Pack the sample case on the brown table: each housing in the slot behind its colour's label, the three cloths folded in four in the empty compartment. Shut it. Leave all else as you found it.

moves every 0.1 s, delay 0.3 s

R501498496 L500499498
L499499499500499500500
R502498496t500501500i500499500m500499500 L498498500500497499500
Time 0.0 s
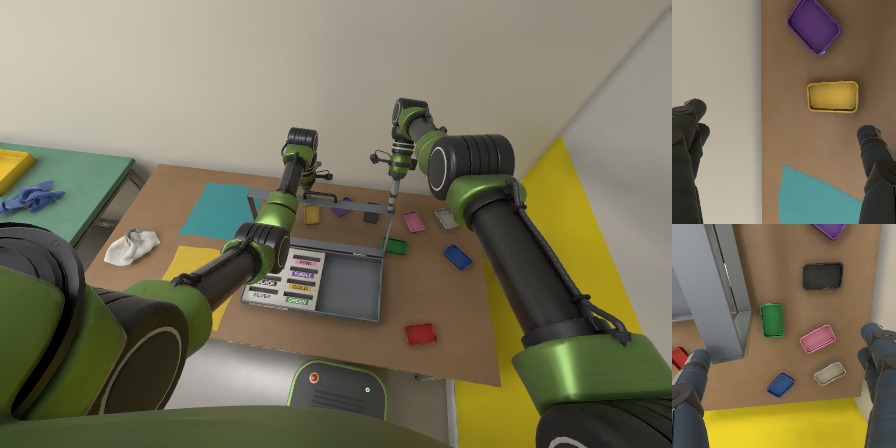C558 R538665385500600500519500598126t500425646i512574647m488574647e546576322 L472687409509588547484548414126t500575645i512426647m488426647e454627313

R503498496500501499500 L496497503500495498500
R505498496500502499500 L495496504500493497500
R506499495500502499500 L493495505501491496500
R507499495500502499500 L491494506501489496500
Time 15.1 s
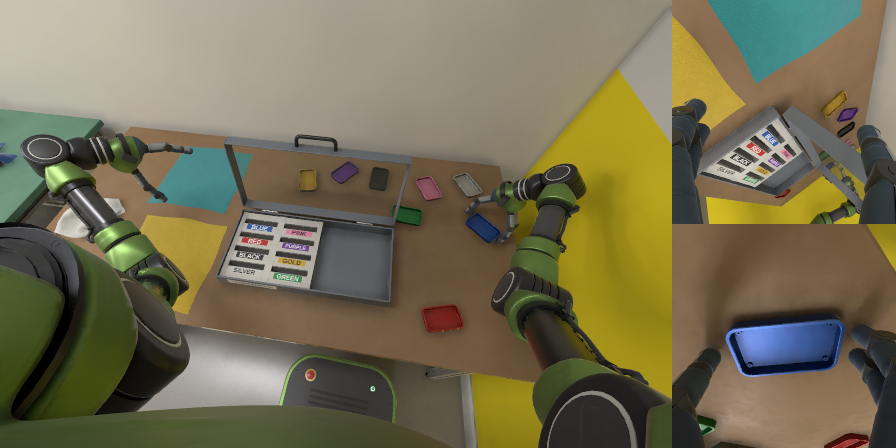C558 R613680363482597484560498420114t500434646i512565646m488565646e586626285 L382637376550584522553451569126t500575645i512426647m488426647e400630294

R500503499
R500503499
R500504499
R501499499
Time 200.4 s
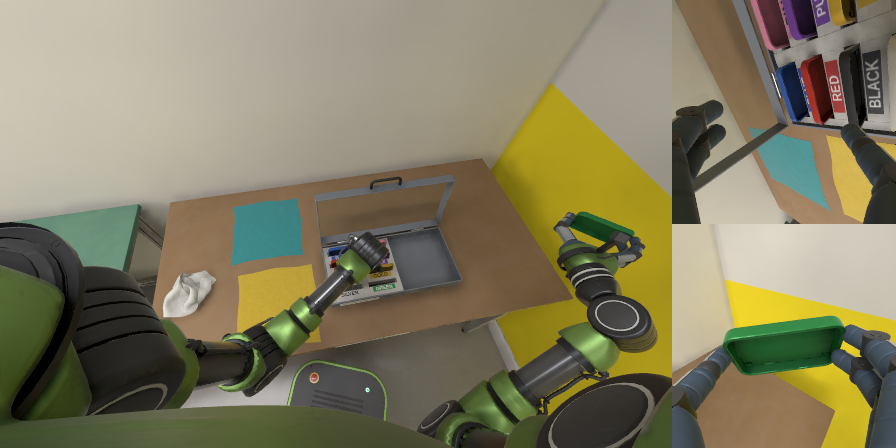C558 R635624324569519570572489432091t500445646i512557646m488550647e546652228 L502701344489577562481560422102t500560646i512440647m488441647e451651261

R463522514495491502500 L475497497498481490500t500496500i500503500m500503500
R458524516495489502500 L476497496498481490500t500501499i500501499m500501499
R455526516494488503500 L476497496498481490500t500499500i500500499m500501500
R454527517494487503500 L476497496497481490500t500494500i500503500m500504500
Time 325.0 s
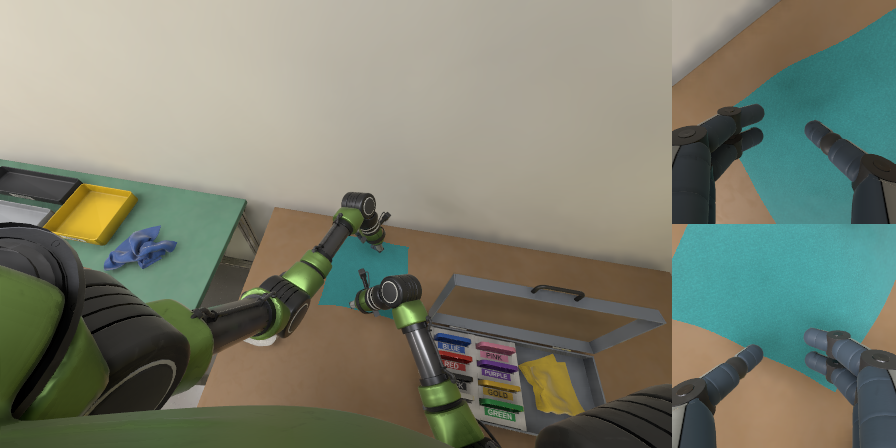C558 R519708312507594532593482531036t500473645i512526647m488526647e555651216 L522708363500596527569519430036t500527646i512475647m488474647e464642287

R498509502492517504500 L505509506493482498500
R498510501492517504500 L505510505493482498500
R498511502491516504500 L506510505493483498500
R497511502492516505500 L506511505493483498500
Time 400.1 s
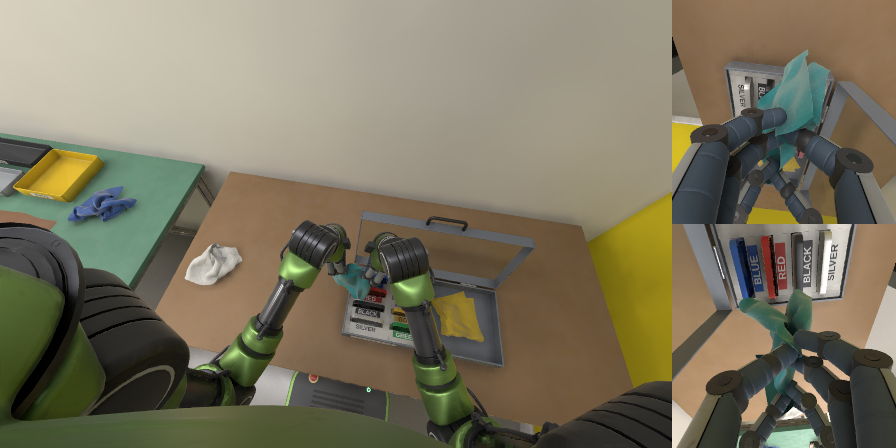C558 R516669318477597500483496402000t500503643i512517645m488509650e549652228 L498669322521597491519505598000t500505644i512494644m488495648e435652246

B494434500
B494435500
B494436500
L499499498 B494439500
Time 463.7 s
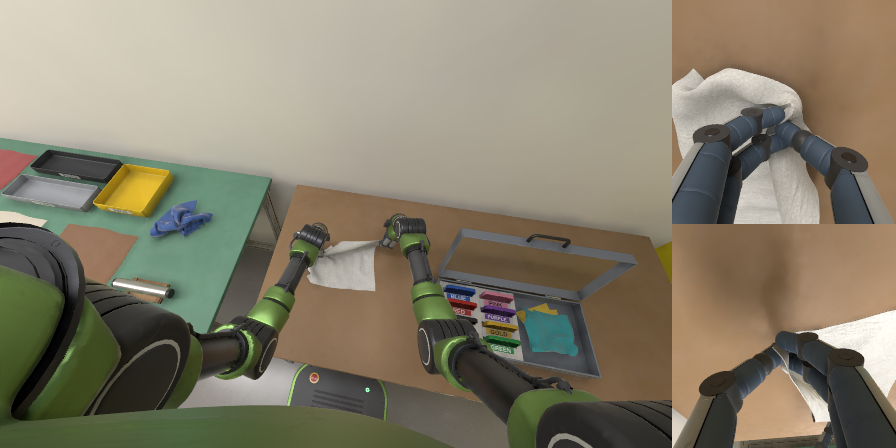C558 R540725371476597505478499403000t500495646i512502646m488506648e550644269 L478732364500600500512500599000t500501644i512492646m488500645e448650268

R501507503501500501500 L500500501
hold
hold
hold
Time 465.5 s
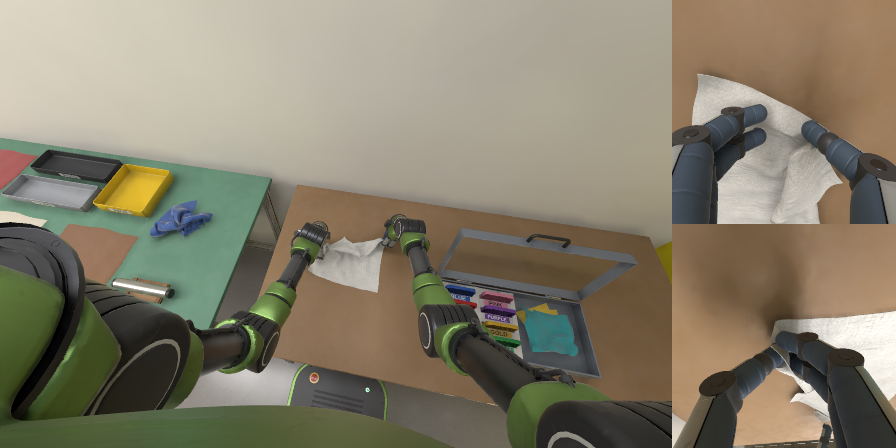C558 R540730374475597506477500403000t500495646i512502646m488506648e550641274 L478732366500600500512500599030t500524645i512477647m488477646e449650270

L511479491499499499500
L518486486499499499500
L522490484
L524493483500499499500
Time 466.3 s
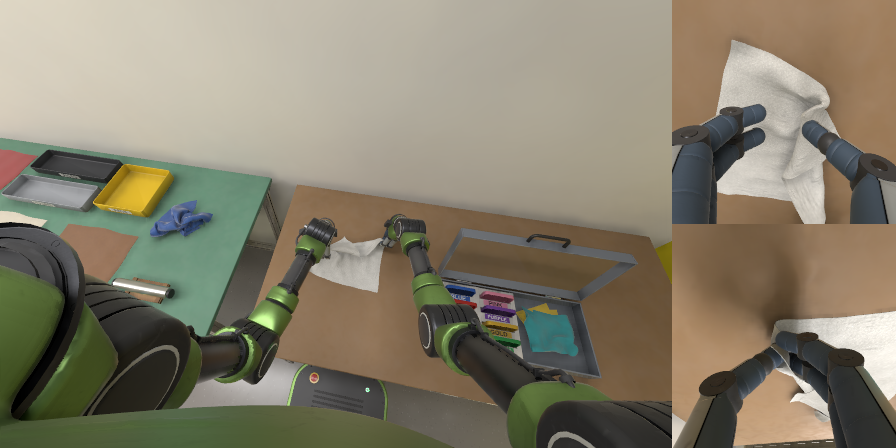C558 R540730374475597506477500403000t500495646i512502646m488506648e551641274 L486721361502600499511501599031t500525645i512476647m488476647e448651265

L525498483499500499500
L525499483
L526500483500499499500
L526501484500499499500
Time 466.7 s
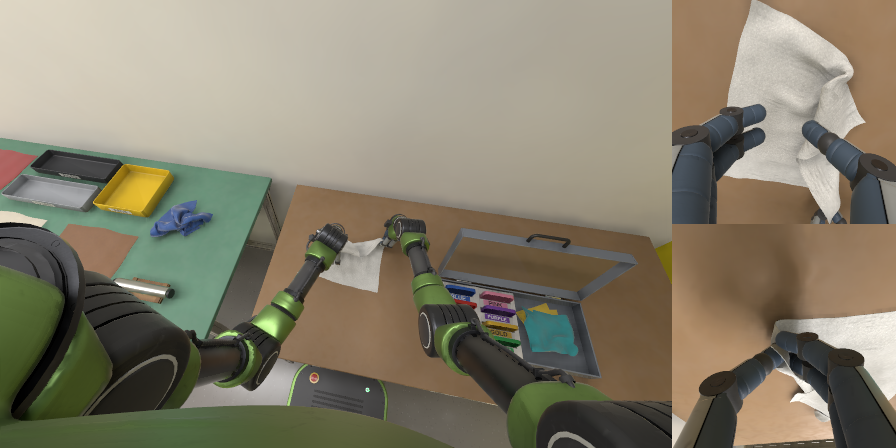C558 R540730374475597506477500403000t500495646i512502646m488506648e550641274 L496720354503600498509501600031t500525645i512476647m488476647e449651263

L526502484
L526502484499500498500
L525503485
L525504485499499499500
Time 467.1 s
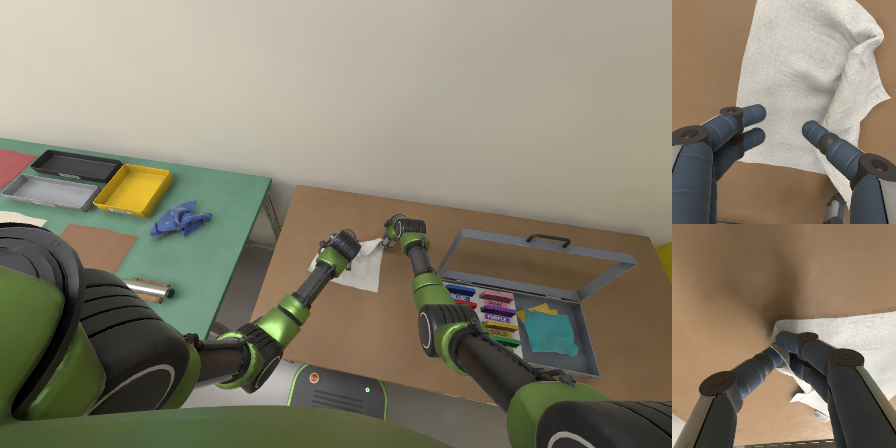C558 R540730374475597506477500403000t500495646i512502646m488506648e550641274 L504720349504600498509501600031t500525645i512476647m488476647e450651263

L525506485
L525507485500499499500
L525508486
L521511488
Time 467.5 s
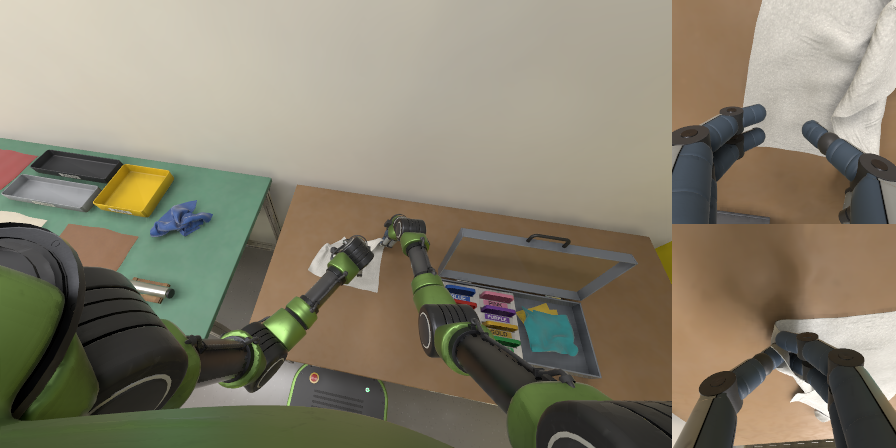C558 R540730374475597506477500403000t500495646i512502646m488506648e550641274 L514722343505600497508502600031t500525645i512476647m488476647e454650264

L517515490499500499500
L512515493
L507513496
L503508497
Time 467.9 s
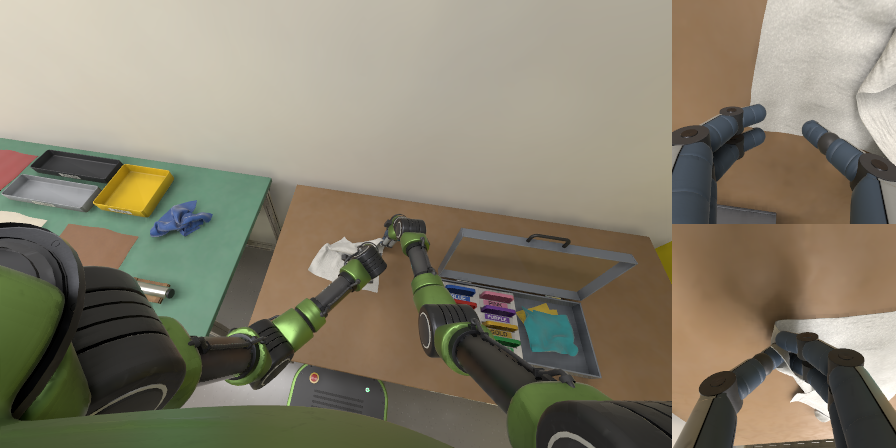C558 R540730374475597506477500403000t500495646i512502646m488506648e550641274 L522724339506600497508502600031t500525645i512476647m488476647e456650265

L501504498
hold
hold
L502502498500501500500
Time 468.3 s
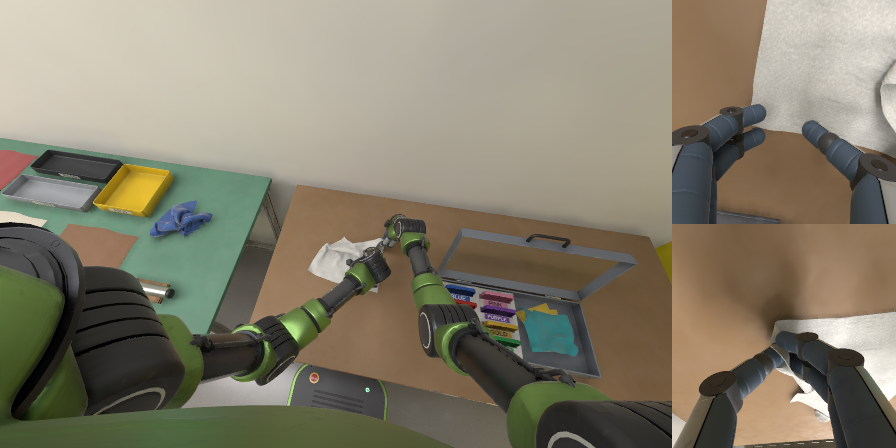C558 R540730374475597506477500403000t500495646i512502646m488506648e550641274 L525730338506600496508503600031t500525645i512476647m488476647e458649266

L504506496501502500500
L507510494501504501500
L508512493501505501500
L508510494500505501500
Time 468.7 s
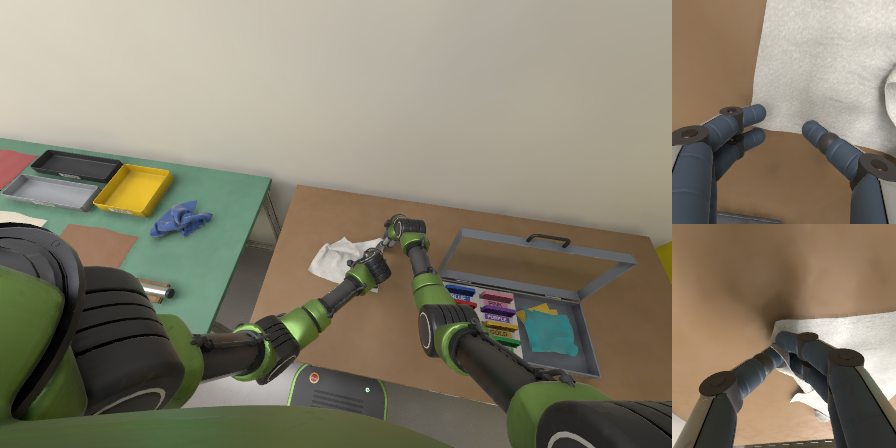C558 R540730374475597506477500403000t500495646i512502646m488506648e550641274 L526730337507600496508503600031t500525645i512476647m488476647e459649266

L506508495500504501500
hold
L501502498
L500500499
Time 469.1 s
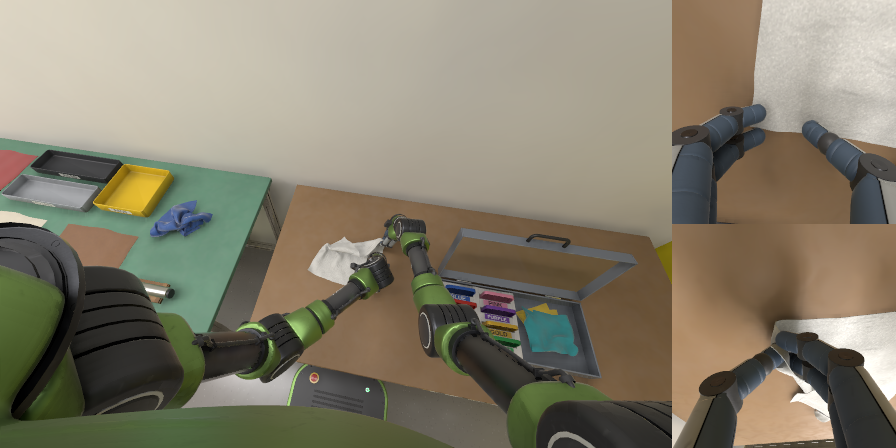C558 R540730374475597506477500403000t500495646i512502646m488506648e550641274 L528734335505600497514503599031t500525645i512476647m488476647e461648267

hold
hold
hold
hold
L499502499
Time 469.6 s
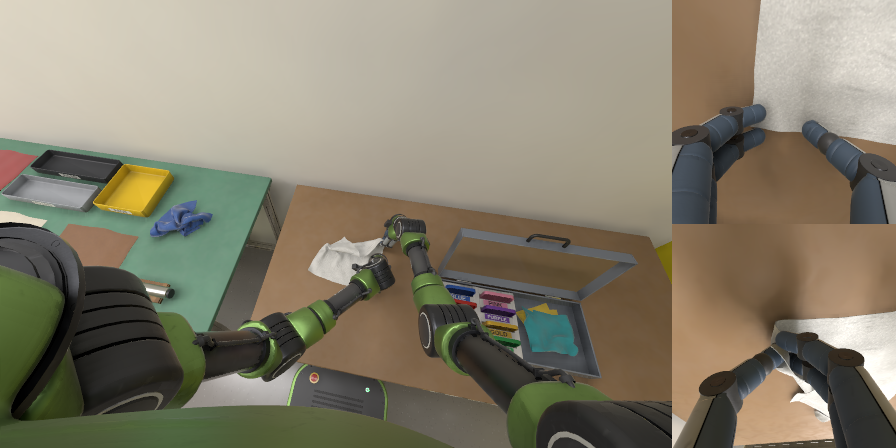C558 R540730374475597506477500403000t500495646i512502646m488506648e550641274 L529735335505600497515503599031t500525645i512476647m488476647e462648268

L499505499
L500506499
L500506499
L500505499
L499505498
L499504498
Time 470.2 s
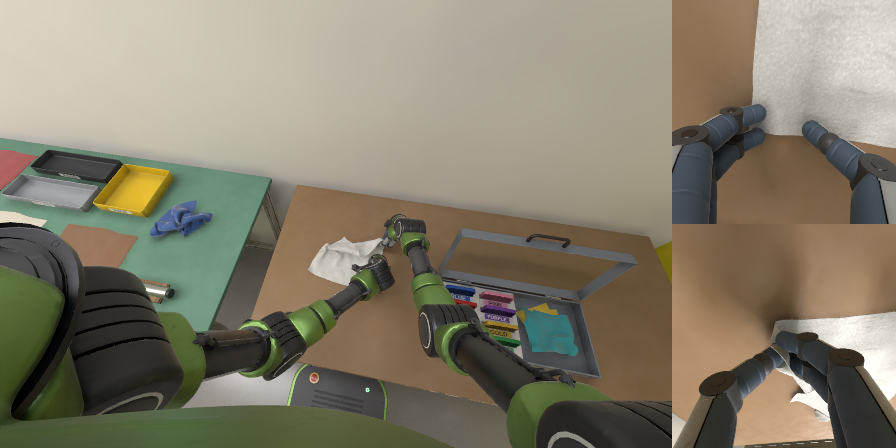C558 R540730374475597506477500403000t500495646i512502646m488506648e550641274 L529737335505600497515503599031t500525645i512476647m488476647e462648268

Lt500497501i500504500m500504500
L498503498m500505500
L498503498t500496500i500504500
Lt500496500i500504500m500505500
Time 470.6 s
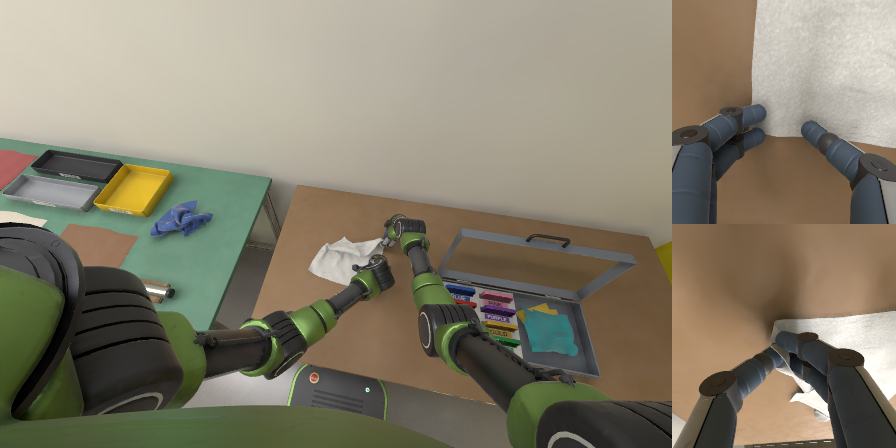C558 R540730374475597506477500403000t500495646i512502646m488506648e551641275 L530737336505600497515502599030t500524645i512476646m488476647e463648269

Lt500496500i500504500m500505500
Lt500496500i500504500m500505500
Lt500496501i500504501m500505500
L498502498t500497501i500504501m500505500
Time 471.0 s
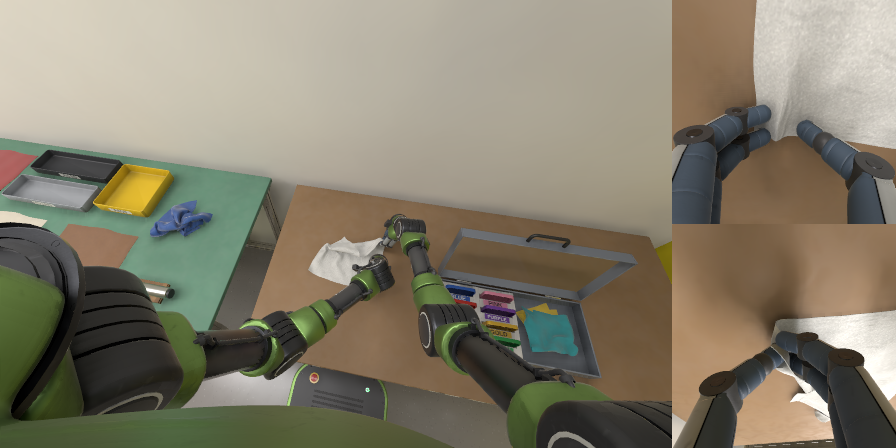C558 R540730374475597506477500403000t500495646i512502646m488506648e550641274 L530737336505600497515502599020t500519645i512481646m488482647e463648268

L498503498t500496501i500504501m500505500
Lt500495500i500505500m500505500
L498503498t500495500i500505500m500505500
Lt500495500i500505500m500505500
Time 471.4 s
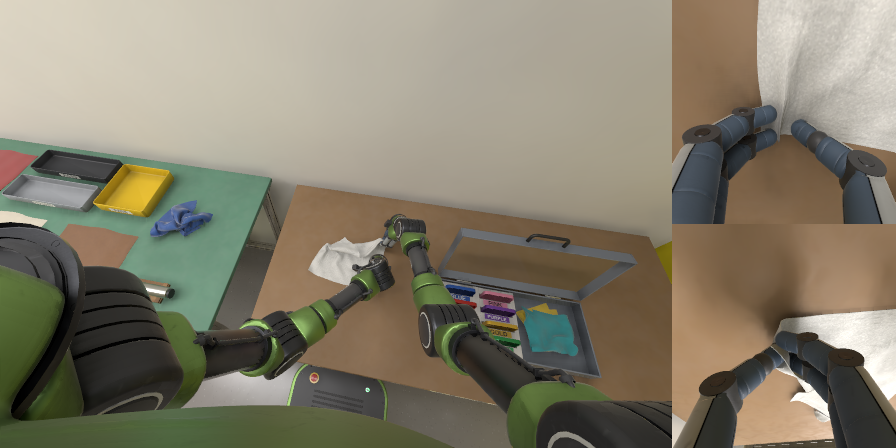C558 R540730374475597506477500403000t500495646i512502646m488506648e550641275 L530737336505600497515502599010t500514645i512486647m488488647e463648269

Lt500496500i500504500m500505500
Lt500496500i500504500m500506499
Lt500495500i500505500m500506499
Lt500501500m500506499
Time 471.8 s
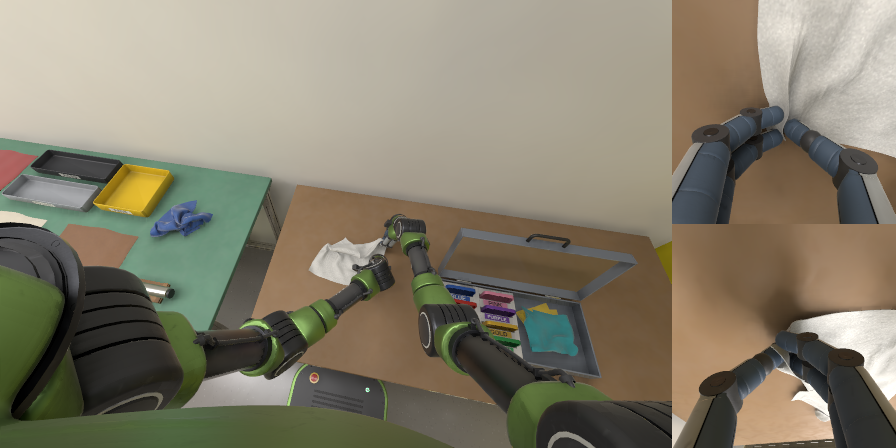C558 R540730374475597506477500403000t500495646i512502646m488506648e550641274 L530737336505600497515502599000t500508645i512492646m488493647e463648269

Lt500498499i500501499m500502499
Lt500487494i500510496m500511495
Lt500477487i500517491m500518490
Lt500470481i500523487m500524486
Lt500472482
L498502498i500522488m500523487
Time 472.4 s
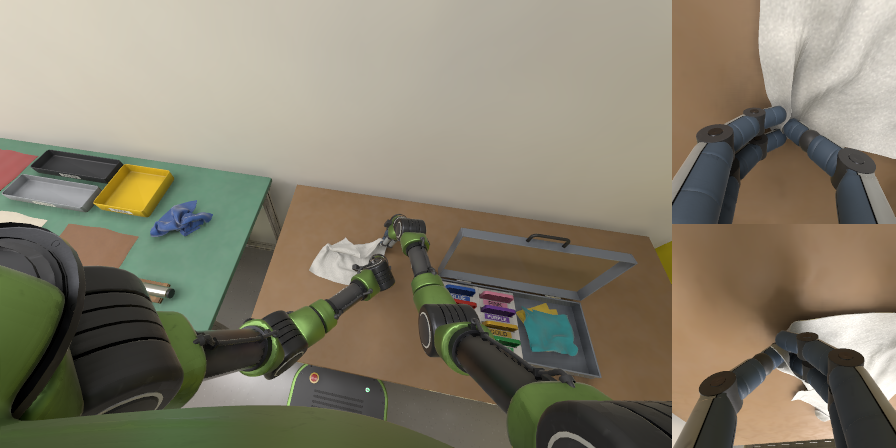C558 R540730374475597506477500403000t500495646i512502646m488506648e550641275 L530737336505600497515502599000t500508646i512493647m488496647e463648269

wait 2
R499495499 L498498497500500499500
R499490498 L497493496500500498500
R498485498500501501500 L497485494500500497500
R498482497500502501500 L497479493500500496500
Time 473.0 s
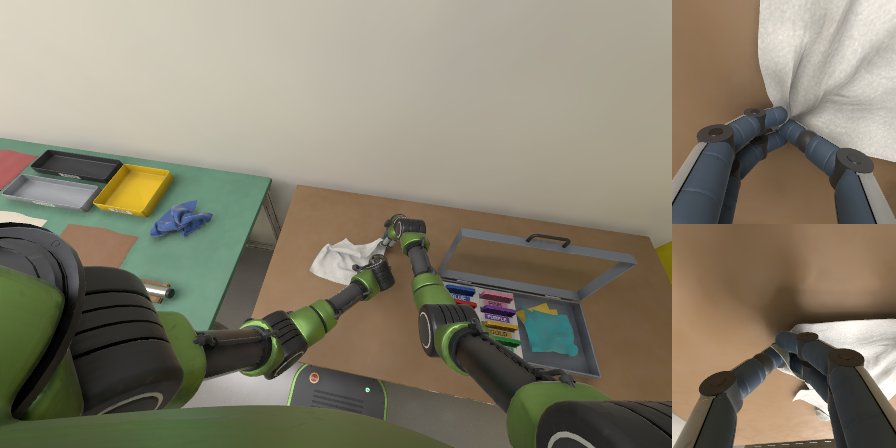C558 R540730374475597506477500403000t500495646i512502646m488506648e550641274 L530737335505600497515502599000t500505644i512494646m488497647e463648269

R497480498501502501500 L497476491500501496500
R497480499501503502500 L497475491500501496500
R497482499501504502500 L497475489500500496500
R497483499501504502500 L497476488499500496500
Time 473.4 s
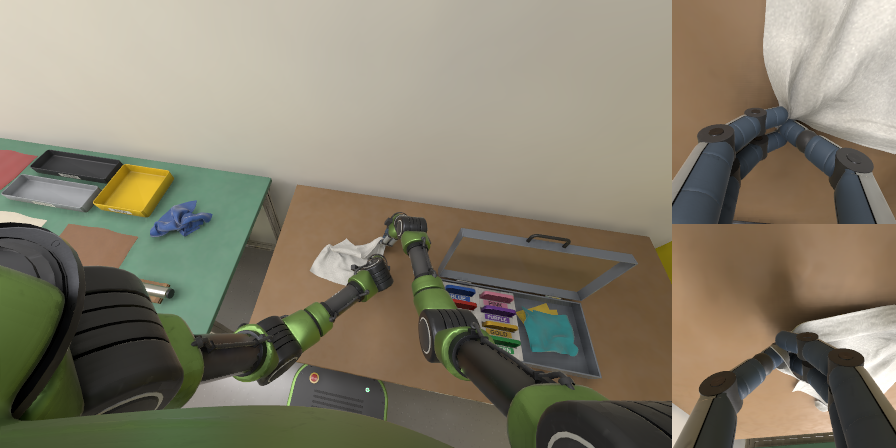C558 R540725374474596506476500403000t500495646i512502646m488506648e550642271 L529733334508600497515502599000t500505644i512495646m488497647e459649265

R496484498501504502500 L497477487499500496500
R496485497500504503500 L497477486499500497500
R496484497501504503500 L497477485500500497500
R497484496501504502500 L497477485500500497500
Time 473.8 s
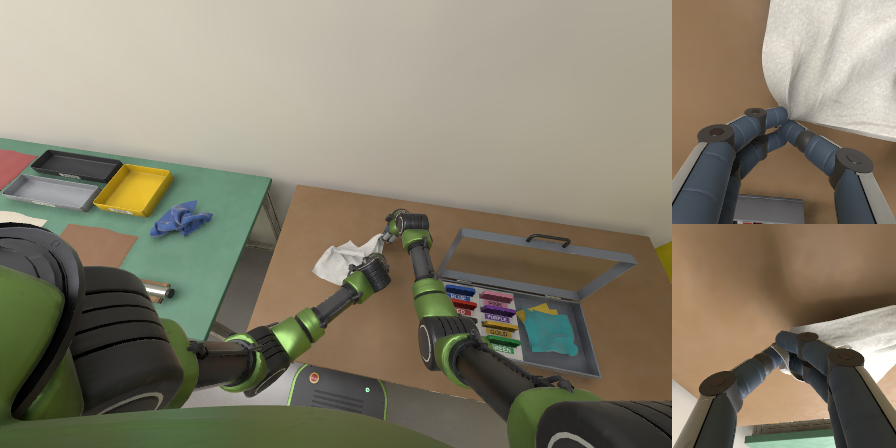C558 R539719374472596508472500404000t500495646i512502646m488506648e550644268 L528724331513599497516501599000t500505644i512495646m488497646e453651261

R497484495501503502500 L497478485500500497500
R497483494500503502500 L497477485500500496500
R497481493 L497478485
R497480492500502501500 L497477485499500497500
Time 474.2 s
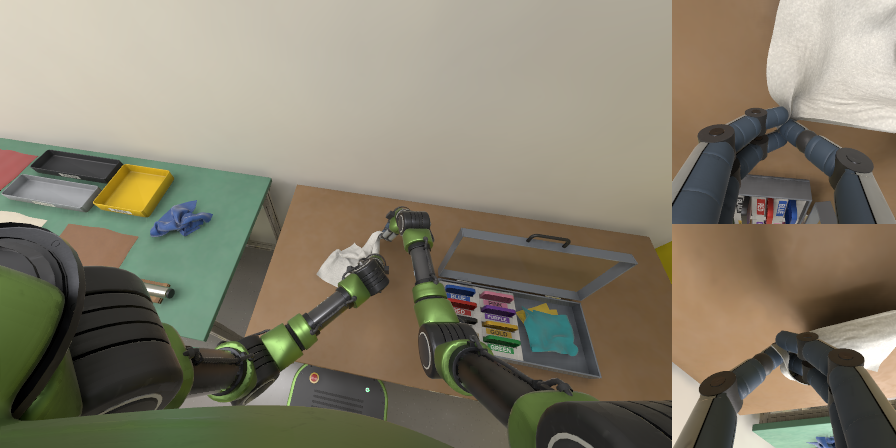C558 R538714373470595511468500405000t500495646i512502646m488506648e550645265 L527716326517599497516501599000t500505644i512495646m488497646e448651256

R497479490 L497477486499500497500
R497477489 L498476486499500497500
R498476488 L498476487500500497500
R498475488 L498476487
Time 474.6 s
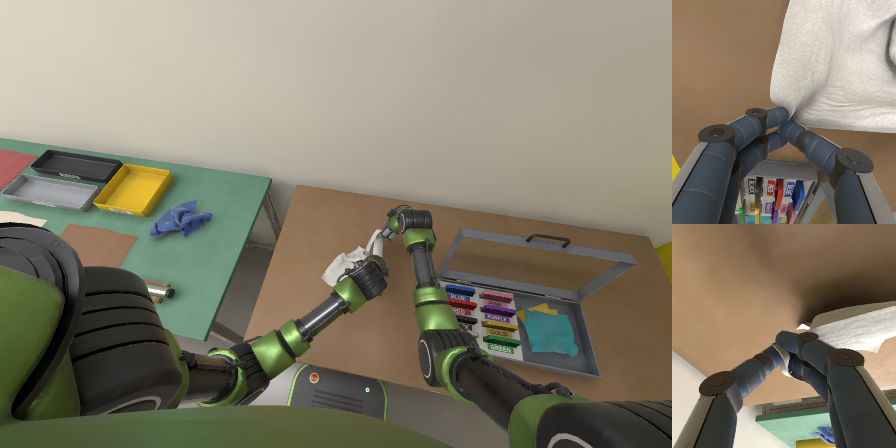C558 R537707370468594512465500406000t500495646i512502646m488506648e550647261 L527707320521598496516500599000t500505644i512496646m488497646e443652252

R498474489 L498475487
R498474488 L499475487
R499474489 L499475488499501499500
R499474489 L500475488
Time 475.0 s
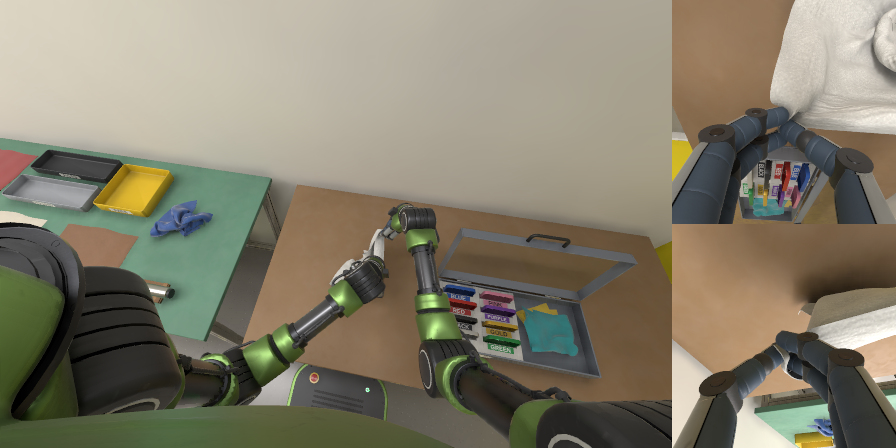C558 R536699367468594512464500407000t500495646i512502646m488506648e550648257 L526700317524597497515500599000t500505644i512496646m488497646e440652250

R500474489 L500475488
R500474489 L500474488500500499500
R500474490 L500474489
R500474490 L500474489
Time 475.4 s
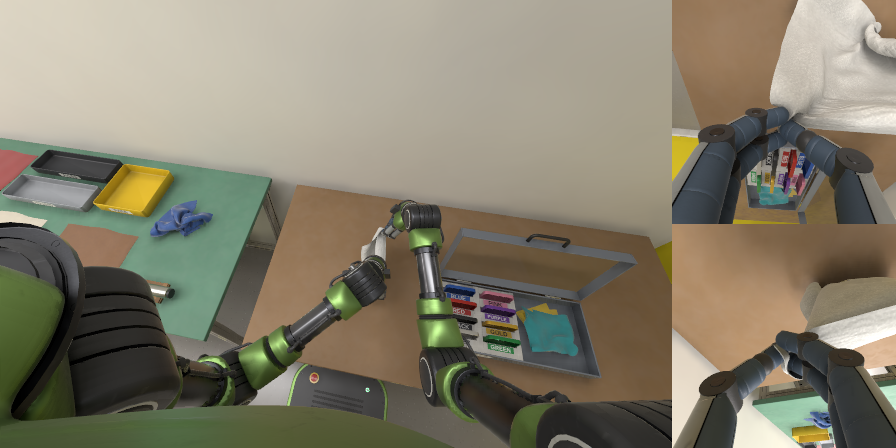C558 R536690363468594512464500407000t500495646i512502646m488506648e550649254 L526691313525597496516500599000t500505644i512496646m488497646e439652249

R500474490 L500475489
R500474490 L500475489
R500474490 L501474489499500499500
R501474490 L501474490
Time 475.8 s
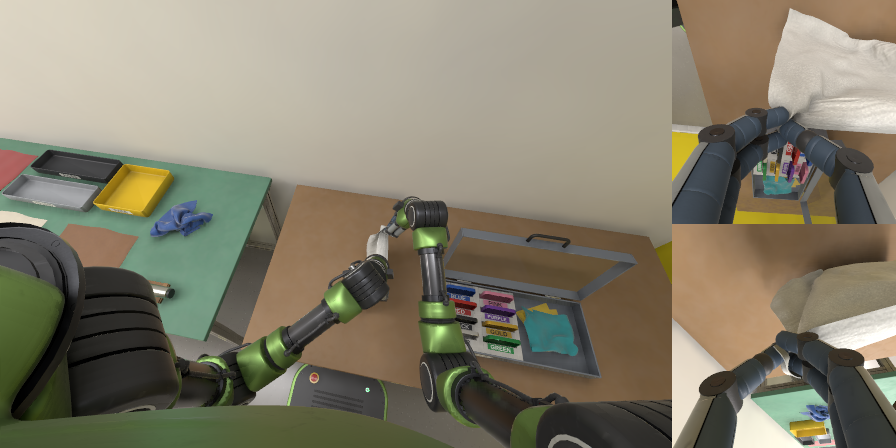C558 R536680359468594512464500407000t500495646i512502646m488506648e550649252 L526681309526596496516500599000t500505644i512496646m488497646e439652249

R501475491 L501476490
R501477492 L501478491
R500482494 L500482493
R500486496 L500486494
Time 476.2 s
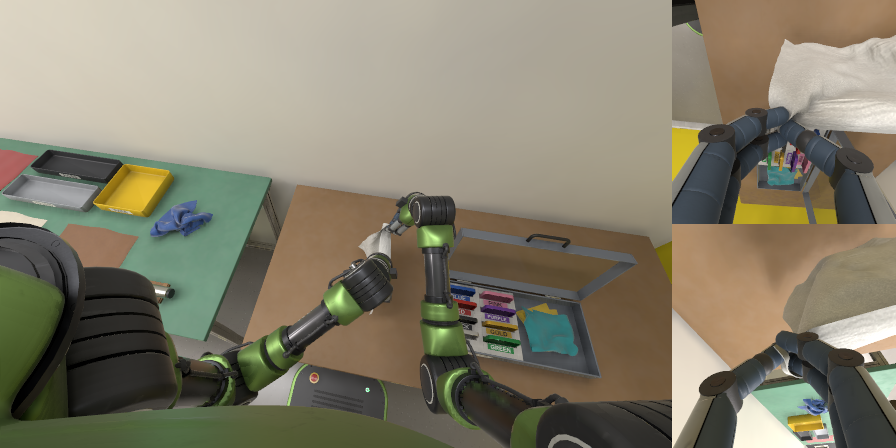C558 R536671356468594512464500407000t500495646i512502646m488506648e550649252 L526672306527596496516500599000t500505644i512496646m488497646e440652250

R500492497 L500492496
hold
hold
hold
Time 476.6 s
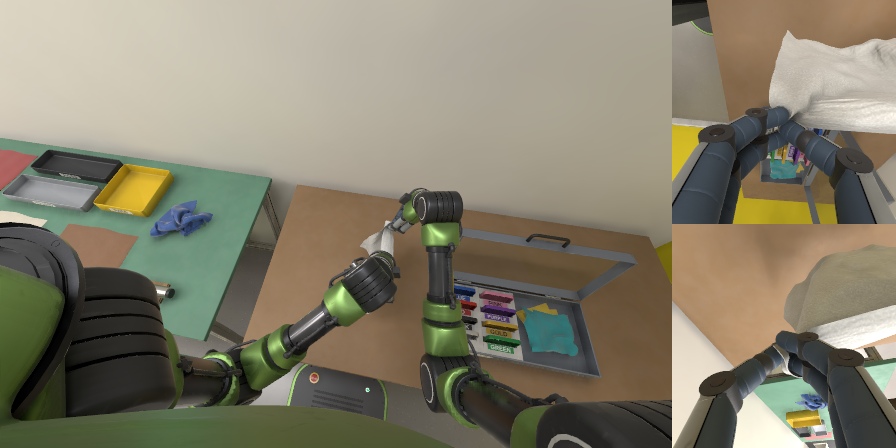C558 R537666354468594512464500407000t500495646i512502646m488506648e550649252 L527666304527596496516500599000t500505644i512496646m488497646e442652251

hold
hold
hold
hold
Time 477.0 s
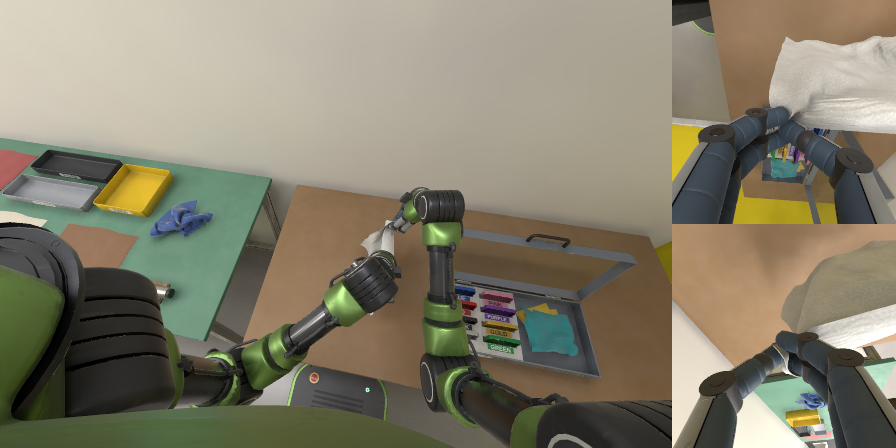C558 R537665354468594512464500407000t500495646i512502646m488506648e550649252 L527665303527596495516500599000t500505644i512496646m488497646e442652251

hold
hold
hold
hold
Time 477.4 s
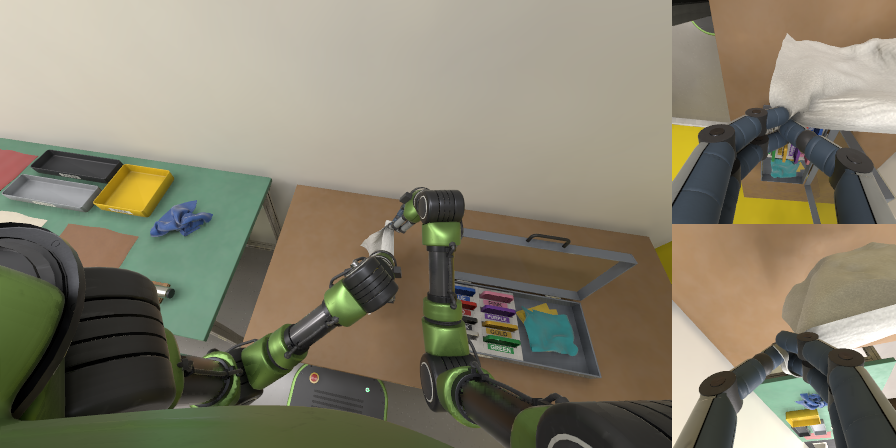C558 R537665354468594512464500407000t500495646i512502646m488506648e550649253 L527665303527596495516500599000t500505644i512496646m488497646e442652251

hold
hold
hold
hold
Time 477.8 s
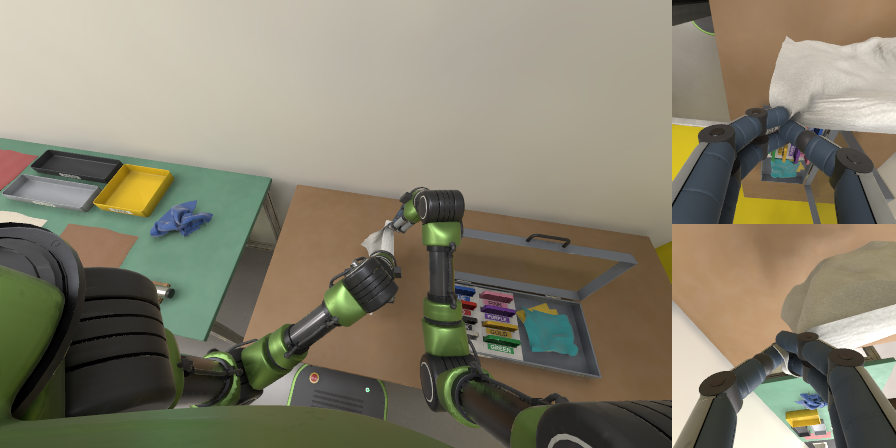C558 R537665354468594512464500407000t500495646i512502646m488506648e550649253 L527665303527596495516500599000t500505644i512496646m488497646e442652251

hold
R499503500 L499504499
R499508500 L499508499
R498514500500501500500 L498515499500499501500
R497519500 L497519499
R495521499500502500500 L495522499500499502500
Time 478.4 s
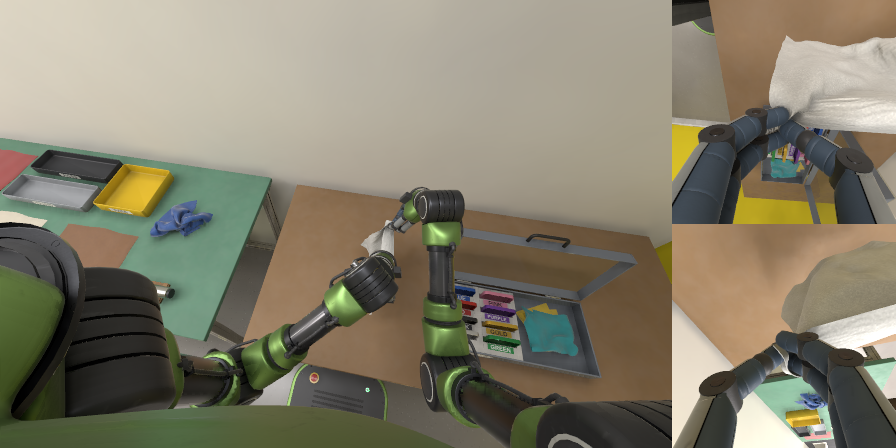C558 R537665354468594512464500407000t500495646i512502646m488506648e550649253 L527666303527596495516500599000t500505644i512496646m488497646e442652251

R493522500 L493523499
R492521500500503499500 L492523499501499502500
R490521501500503499500 L490522500
R488520501500504499500 L488520500500499502500
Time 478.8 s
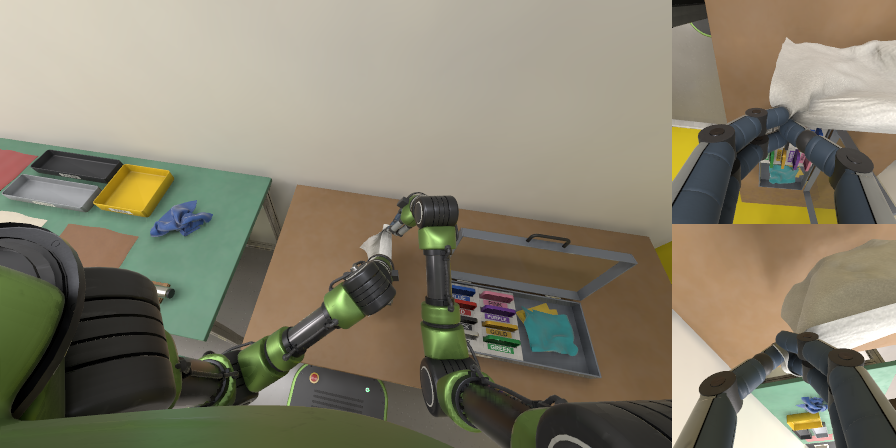C558 R536672354468594512463499407000t500495646i512502646m488506648e550650250 L526673304525597496515500599000t500505644i512496646m488497646e439652250

R485519501500504499500 L485519501500499502500
R483516501500505498500 L483517501
R481515502500506498500 L481516501500499502500
R480513502499506498500 L480514501
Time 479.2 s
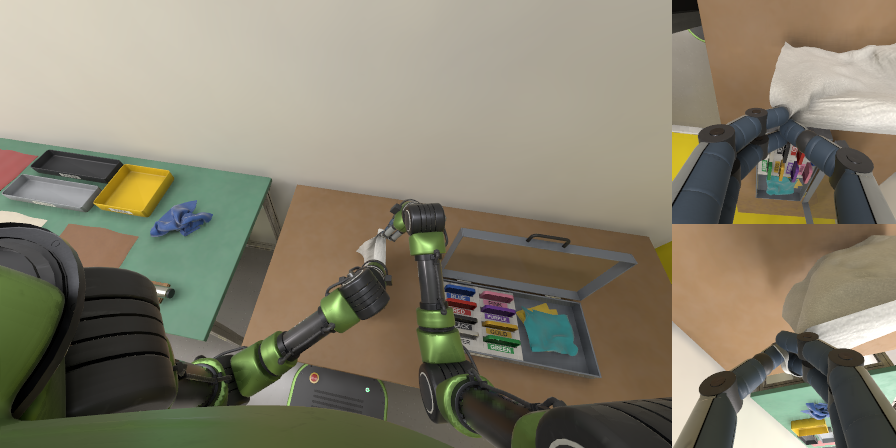C558 R533679355469594512460499408000t500495646i512502646m488506648e549650249 L523680304524597497514500599000t500505644i512496646m488497646e436652248

R480513502499506498500 L480514500500499502500
R480512502499506498500 L480513501
R479512502499506498500 L479513501
R479511502499506498500 L479512501501499501500
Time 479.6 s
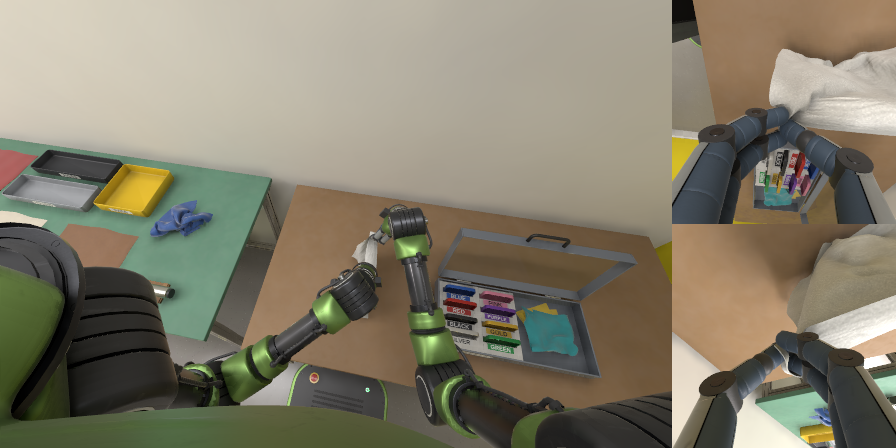C558 R526685355472595514454500411000t500495646i512502646m488506648e548650249 L517685305522598497513501599000t500505644i512496646m488497646e431651245

R479511502499506498500 L479512501501499502500
R479511502499507498500 L479512501
R479511502499507498500 L479513501500499502500
R479511502499507498500 L479512501
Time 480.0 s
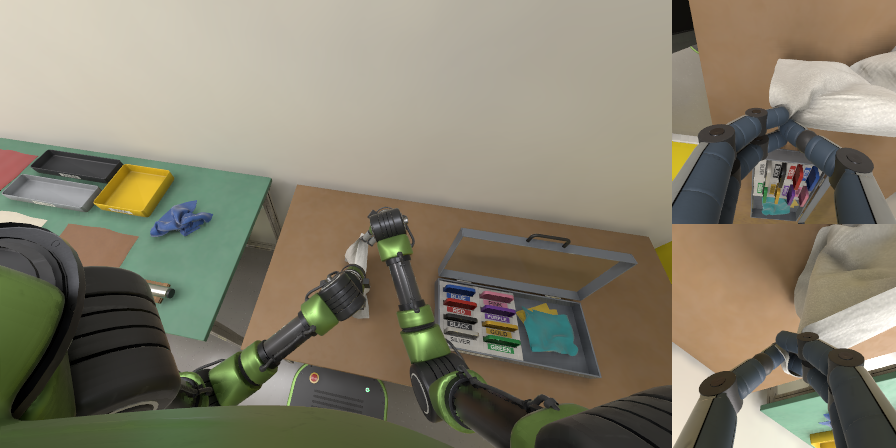C558 R519690356476596514448499414000t500495646i512502646m488506648e545650251 L509690306520598497512501599000t500505644i512496646m488497646e427650241

R479510502499506498500 L479512501500499502500
R479510502499506499500 L479511501
R479510502500507499500 L478511500500499502500
R479510502499507498500 L478511500500499502500
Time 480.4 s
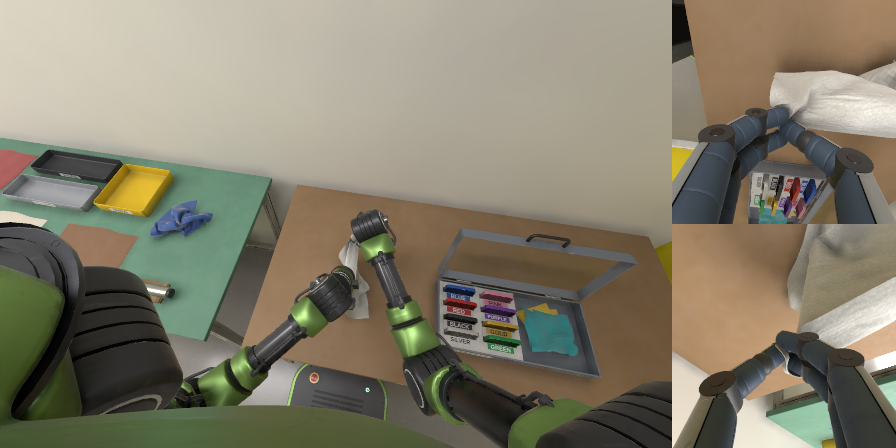C558 R512694357480597514442500419000t500495646i512502646m488506648e542649254 L502694307519598498511500599000t500505644i512496646m488497646e424649236

R478509502499507498500 L478511500
R478509502 L478510501500500502500
R478509502500503499500 L478510501501499502500
R479510502 L479510501501499502500
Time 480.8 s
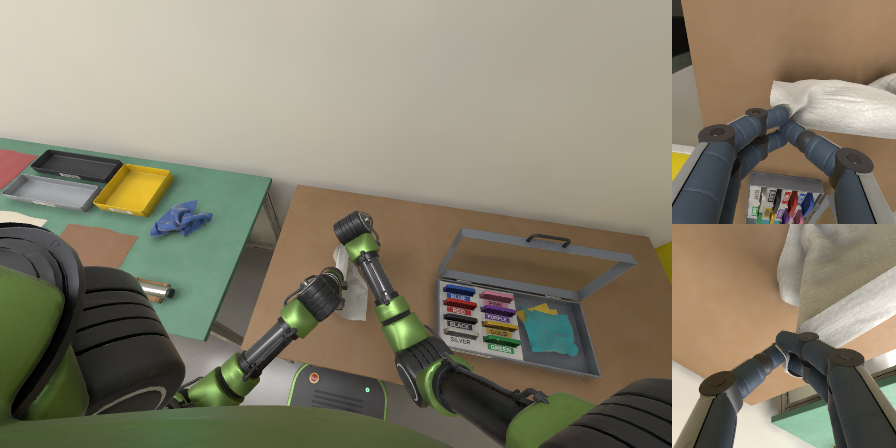C558 R504698358483597515436500424000t500495646i512502646m488506648e539647258 L495698308517599498510500600000t500505644i512496646m488497646e421647232

R480509502 L479511501500499502500
R479510501500501500500 L479511501500499502500
R479510502 L478511500
R479510502 L478511500501499502500
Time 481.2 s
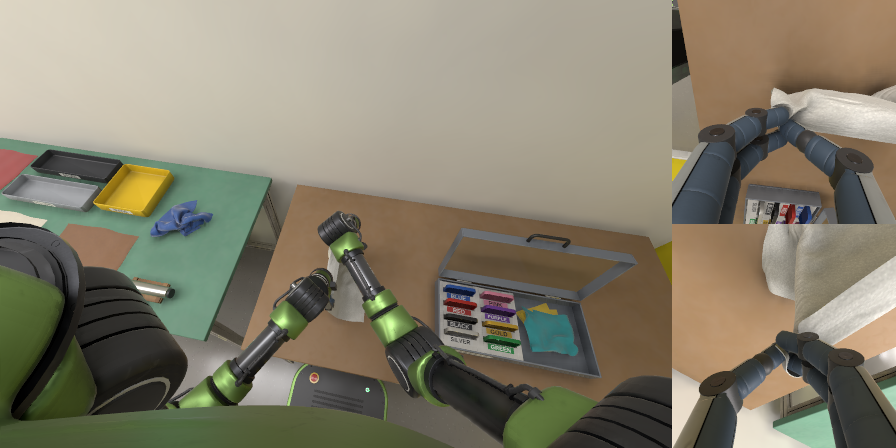C558 R497702359485598515432501426000t500495646i512502646m488506648e534645262 L487702308515599499509500600000t500505644i512496646m488497646e421646227

R479510502 L479511501
R479510501 L479511501500499502500
R480510501 L479511501500499502500
R480510502 L479511501500499502500
